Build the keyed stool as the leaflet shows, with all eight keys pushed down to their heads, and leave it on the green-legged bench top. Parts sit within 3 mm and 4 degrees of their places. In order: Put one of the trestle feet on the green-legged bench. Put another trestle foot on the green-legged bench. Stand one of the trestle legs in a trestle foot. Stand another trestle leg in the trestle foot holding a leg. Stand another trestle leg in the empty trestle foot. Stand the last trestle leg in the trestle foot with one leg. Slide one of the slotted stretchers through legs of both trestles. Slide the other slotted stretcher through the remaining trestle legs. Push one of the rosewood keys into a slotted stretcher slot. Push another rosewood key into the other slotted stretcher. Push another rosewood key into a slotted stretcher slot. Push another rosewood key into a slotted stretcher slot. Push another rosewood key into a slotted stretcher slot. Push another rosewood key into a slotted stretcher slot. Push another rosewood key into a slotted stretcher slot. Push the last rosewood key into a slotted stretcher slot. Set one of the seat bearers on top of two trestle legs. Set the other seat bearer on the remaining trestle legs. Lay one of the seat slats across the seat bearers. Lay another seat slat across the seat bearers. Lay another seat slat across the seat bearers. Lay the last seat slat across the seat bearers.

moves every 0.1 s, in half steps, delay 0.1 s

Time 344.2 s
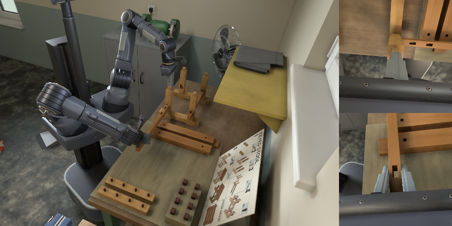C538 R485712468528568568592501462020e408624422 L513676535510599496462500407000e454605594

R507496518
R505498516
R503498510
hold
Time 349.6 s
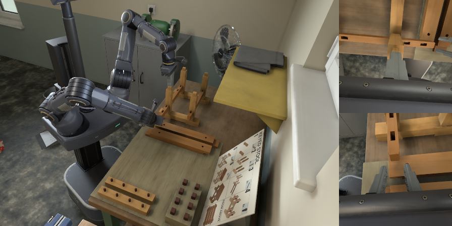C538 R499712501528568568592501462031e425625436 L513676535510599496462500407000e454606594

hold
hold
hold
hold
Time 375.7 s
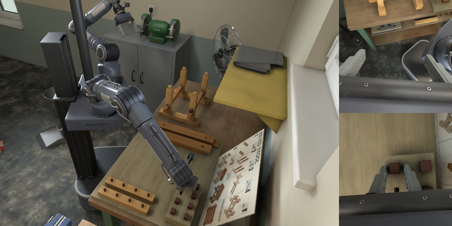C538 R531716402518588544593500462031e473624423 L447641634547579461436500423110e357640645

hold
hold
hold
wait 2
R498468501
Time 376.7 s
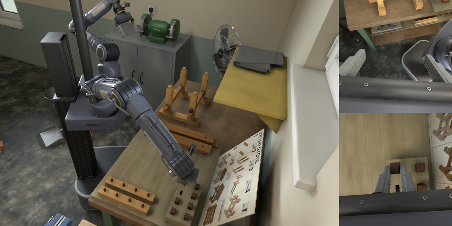C538 R531701404518588543593500462017e469614426 L447641634547579461436500423110e357640645

R482466593
R479488614
R479490614e478434546
R479490614
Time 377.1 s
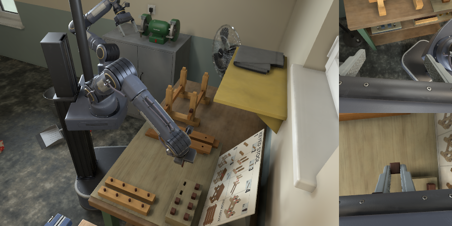C538 R527696424518588544593500462017e464599435 L447641634547579461436500423110e357640645

R479492614
R479492612
R479490612
R480490616
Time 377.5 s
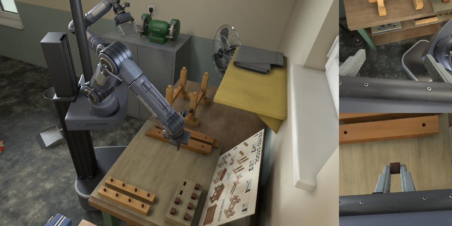C538 R523694448518588544593500462017e459590443 L447641634547579461436500423110e357640645

R479492614
R479492614
R479490614
R479490614
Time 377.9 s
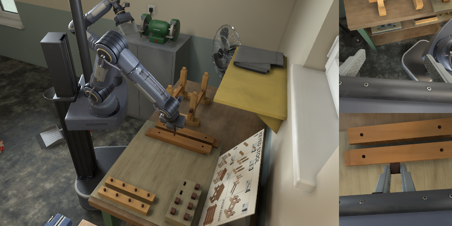C538 R519693471518588543593500462017e455584449 L447641634547579461436500423110e357640645

R480492613
R480492613
R479490612
R479490612
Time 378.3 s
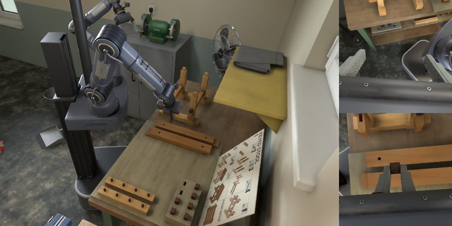C538 R515691494518588543593500462017e455581454 L447641634547579461436500423110e357640645

R479492614
R479492612
R481492607
R483492591
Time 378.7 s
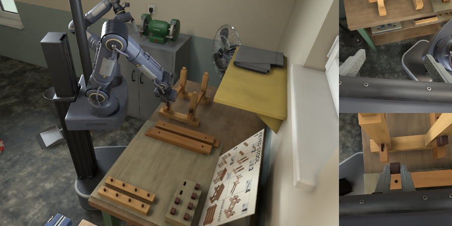C538 R511690518518588543593500462017e458579462 L447641634547579461436500423110e357640645

R487494570
R492496537
R497498512
hold
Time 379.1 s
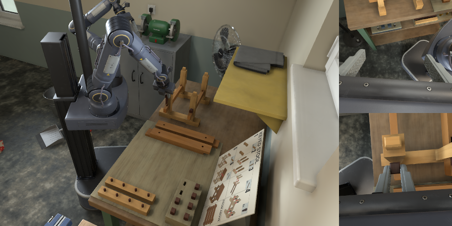C538 R509689527518588543593500462017e460579467 L447641635547579461436500423110e357640645

hold
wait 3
R499500496
hold
hold
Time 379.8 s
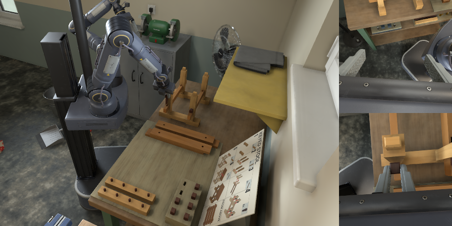C538 R509689527518588544593500462017e460579467 L447641635547579461436500423110e357640645

hold
R501504502
R505510506500502500500
R504520505
R501526502
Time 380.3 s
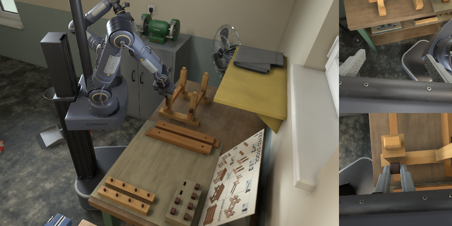C538 R510691528518588543592500462017e463580468 L447641635547579461436500423110e357640645

R500530500
R500530500
R500528500
R500528500
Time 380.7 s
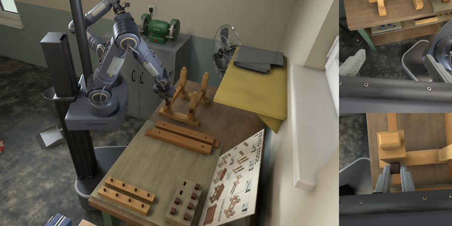C538 R510697528518588543592500462017e469583469 L447641635547579461436500423110e357640645

R500526500
R499526498
R499526498
R499524498
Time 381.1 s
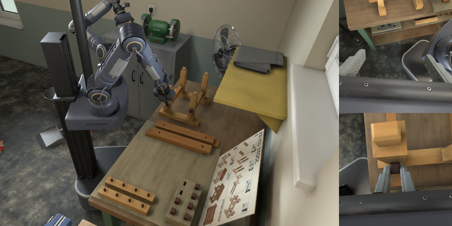C538 R510702529518588543592500462017e473585469 L447641635547579461436500423110e357640645

R499514498
R499504498
hold
R499502498500500500500
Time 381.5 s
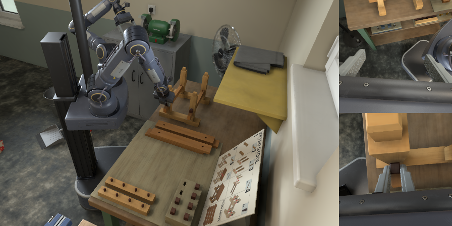C538 R510705529518588544592500462017e475587469 L447641635547579461436500423110e357640645

R499502498500500500511
hold
hold
hold
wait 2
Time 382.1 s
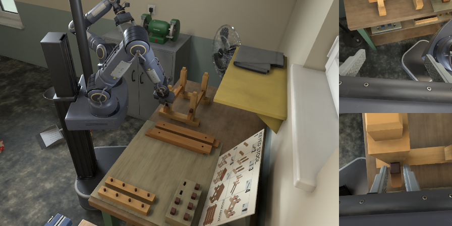C538 R510705528518588544592500462028e476587469 L447641635547579461436500423110e357640645

R499498498
R495486491
R492472481
R491464476
R491470479
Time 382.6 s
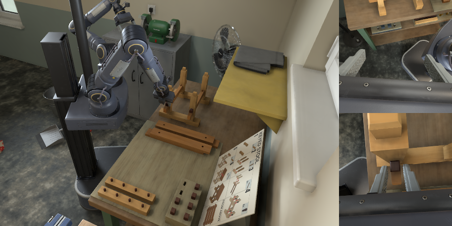C538 R509702526518588543592500462028e470584466 L447641635547579461436500423110e357640645

R494482489
hold
hold
hold
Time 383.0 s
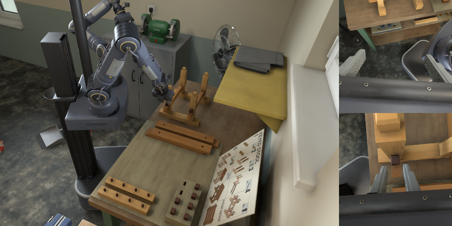C538 R509698525518588544592500462028e468583465 L447641635547579461436500423110e357640645

R509502470500500500503
R518506437e493508462
R529510408e489514448
R533510394
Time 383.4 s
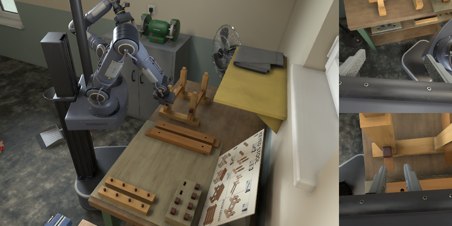C538 R511699517518588543592500462031e467584462 L447641635547579461436500423110e357640645

R534510388
R535508387
R537508389
R538506390
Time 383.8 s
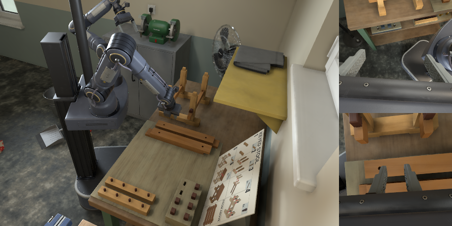C538 R518701494518588544592500462031e464587450 L447641634547579461436500423110e357640645

R539506389
R539506392
R539506392
R539504392
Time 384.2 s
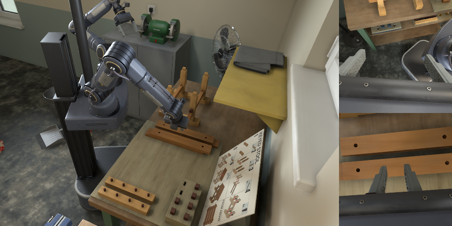C538 R527702472518588544592500462031e463592442 L447641634547579461436500423110e357640645

R539504392
R539504392
R539506392
R537506393
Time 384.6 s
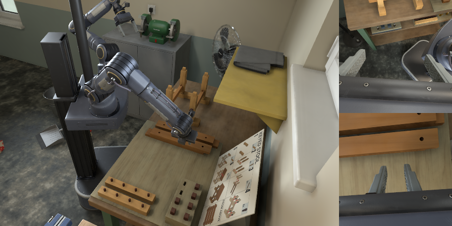C538 R535703449518588544592500462031e466599436 L447641634547579461436500423110e357640645

R533504391
R529504389
R523504387
R517504387
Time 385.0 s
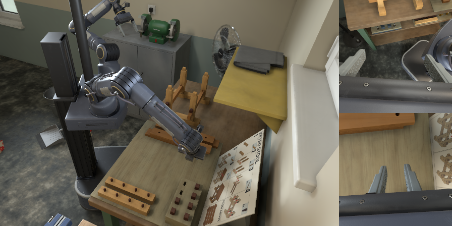C538 R542705424518588544592500462031e471613428 L447641634547579461436500423110e357640645

R508502388
R503502388
R499502403
R498500424
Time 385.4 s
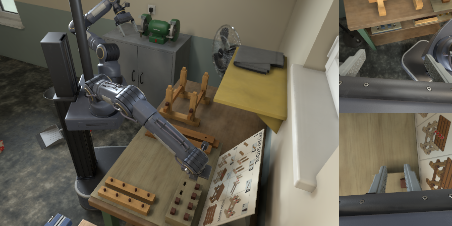C538 R543705402518588544592500462031e475628422 L447641634547579461436500423110e357640645

R499498457
hold
hold
hold
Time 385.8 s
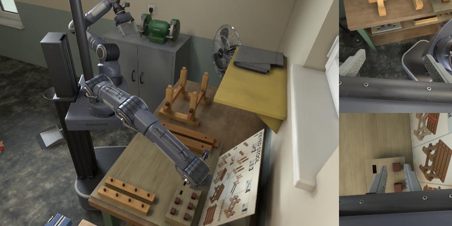C538 R543705396518588544592500462031e476634421 L447641634547579461436500423110e357640645

hold
hold
R500498503
hold
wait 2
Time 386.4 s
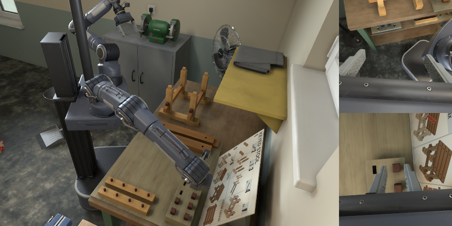C538 R543705397518588544592500462031e476634422 L447641634547579461436500423110e357640645

R501506502
R502516503498498501500
R502530503
R501538502
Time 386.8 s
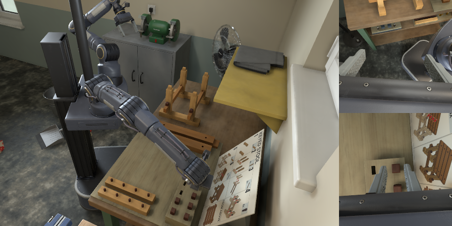C538 R544707397517588543593500462031e477635422 L447641634547579461436500423110e357640645

R497544500
R497538500
R498524501
hold
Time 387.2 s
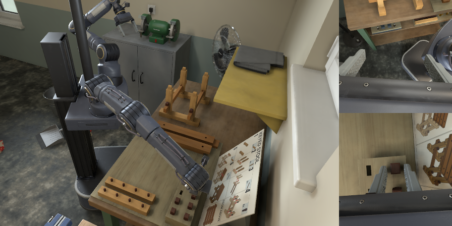C538 R544716397517588543593500463031e478640421 L447641634547579461436500423110e357640645

hold
R498498501500500500469
hold
hold
hold
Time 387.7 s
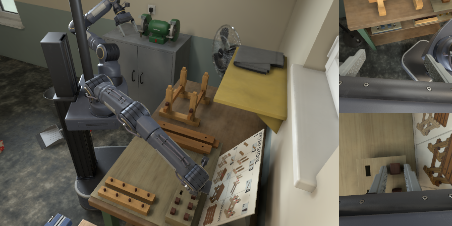C538 R544716397517589543593500463024e478640421 L447641634547579461436500423110e357640645

hold
hold
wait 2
R499468498
R498436501
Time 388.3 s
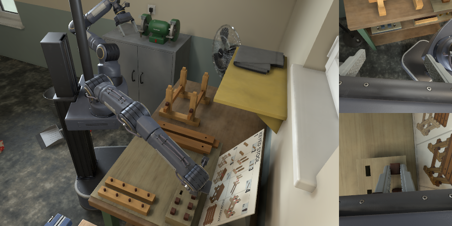C538 R544716397517588543593501463017e478640421 L447641634547579461436500423110e357640645

R498406510
R497400525
R496426559
R491456594
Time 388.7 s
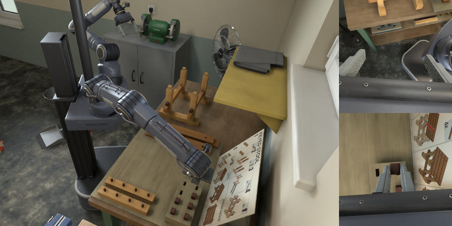C538 R544698400517589543593500462017e476629423 L447641634547579461436500423110e357640645

R489476614e472400538
R488476620e475410543
R487480618
R487480618
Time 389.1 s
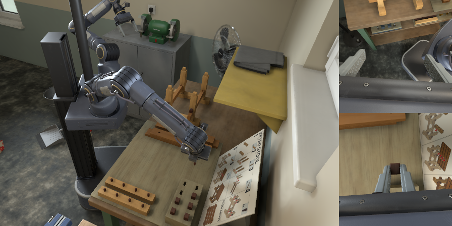C538 R542693423517589543593500462017e470609430 L447641634547579461436500423110e357640645

R489480614
R491478617
R488480617
R487480615
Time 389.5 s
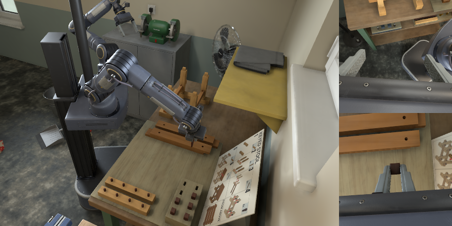C538 R540689450517589543593500462017e465595440 L447641634547579461436500423110e357640645

R489480614
R491478617
R491478617
R489480614
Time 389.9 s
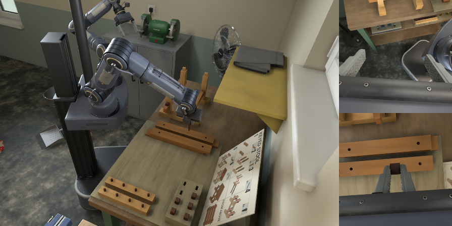C538 R538685471517589543593500462017e463590445 L447641634547579461436500423110e357640645

R489480614
R490480613
R490478616
R490480616
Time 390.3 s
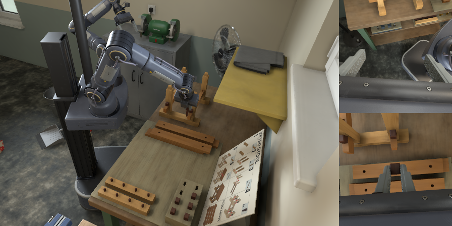C538 R536681498517589543593500462017e464585454 L447641634547579461436500423110e357640645

R490482613
R496484616502500499500
R506490616
R517498612
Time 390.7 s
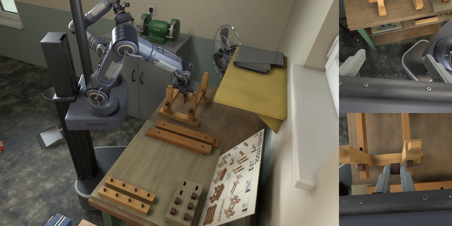C538 R535678521518589543593500462017e468584463 L447641635547579461436500423110e357640645

R533510612
R545518605
R555524597
R560526591
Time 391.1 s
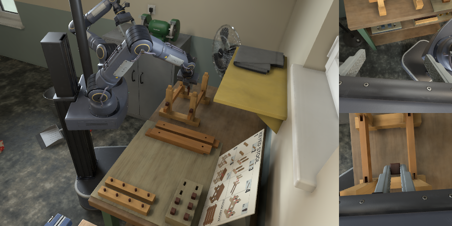C538 R543680541517589543593500463017e478587473 L447641635547579461436500423110e357640645

R567528590
R570528587
R575524584
R573518575
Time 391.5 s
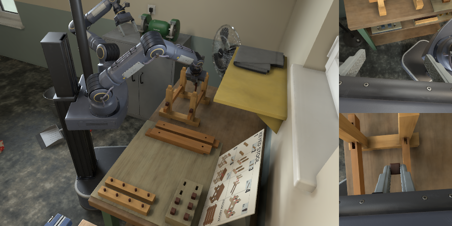C538 R556686560517589543593501463017e491598488 L447641635547579461436500423110e357640645

R561512557
R543508537
R522502515
hold
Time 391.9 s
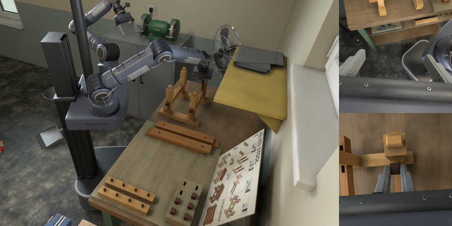C538 R568689571517589543593500462017e498610500 L447641635547579461436500423110e357640645

hold
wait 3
R496498495
hold
hold
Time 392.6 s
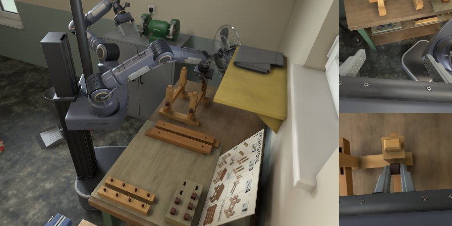C538 R568689571518588543593500462017e499611501 L447641635547579461436500423110e357640645

hold
R501502502498502501500
R504508505
R504518505
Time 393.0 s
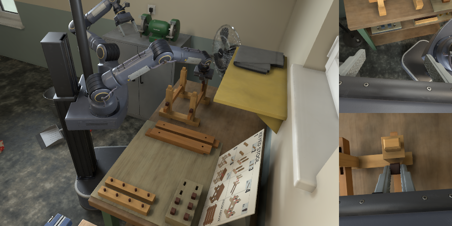C538 R568690572517589543592500462017e499612502 L447641635547579461436500423110e357640645

R500526500
R499528498
R500528500
R500530500
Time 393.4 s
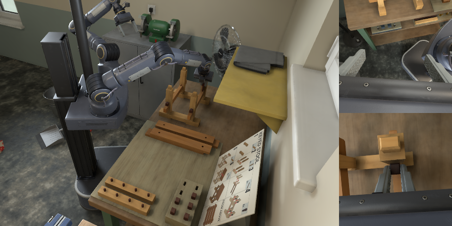C538 R569696572517589543592500462017e501615503 L447641635547579461436500423110e357640645

R500528500
R499528498
R499526498
R499526498
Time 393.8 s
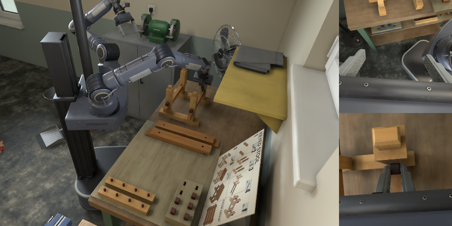C538 R569701572517589543592500462017e502617503 L447641635547579461436500423110e357640645

R499522498
R499514498
R499504498
hold
hold
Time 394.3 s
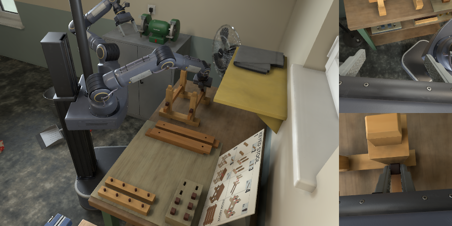C538 R569704572517589543592500462017e503619504 L447641635547579461436500423110e357640645

R499504498498500501511
hold
hold
hold
hold
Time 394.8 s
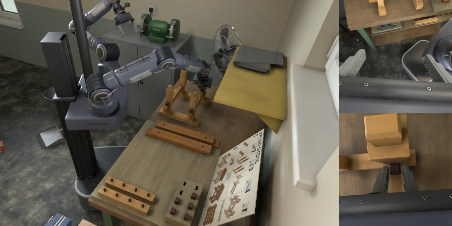C538 R569705573517589542592501462028e503620504 L447641635547579461436500423110e357640645

hold
R495488494
R493476485
R491466479
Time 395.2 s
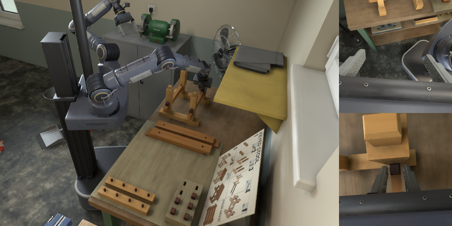C538 R569704572517589542592500462028e502618503 L447641635547579461436500423110e357640645

R490466478
R492474483
hold
R498496497
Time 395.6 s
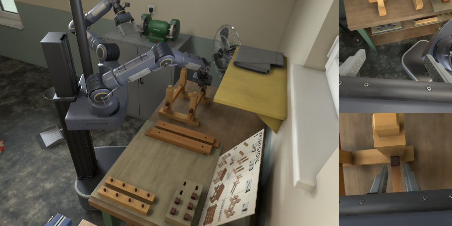C538 R567699568517589542592500462028e501614500 L447641635547579461436500423110e357640645

hold
hold
R490482475500500500503
R483466447
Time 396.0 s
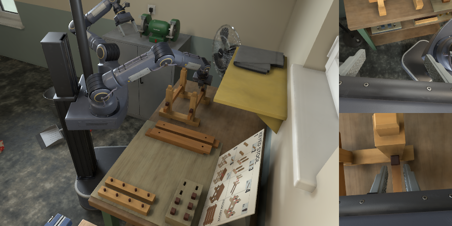C538 R567698568517589542592501462028e501614500 L447641635547579461436500423110e357640645

R476448422
R470442411
R469438407
R468436403498500501500
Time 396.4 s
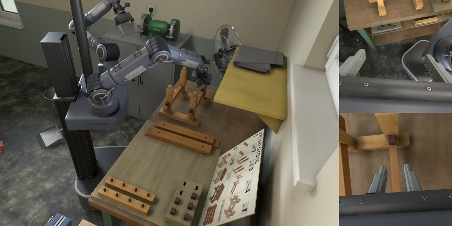C538 R562688553517589542592500461031e495604489 L447641635547579461436500423110e357640645

R468438403
R468440403
R468448400496500501500
R463458393494500502500
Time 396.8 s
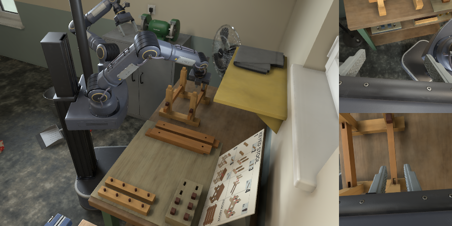C538 R556676533517589541592500461031e485593475 L447641635547579461436500423110e357640645

R459476392491500505500
R458492387488500507500
R456510387485500507500
R455524390482500507500
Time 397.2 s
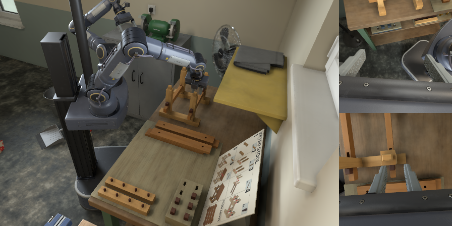C538 R547672508514593534592500461031e472586463 L447641635547579461436500423110e357640645

R457532391482498507500
R461534390481498508500
R466536387482500509500
R471534387483500508500
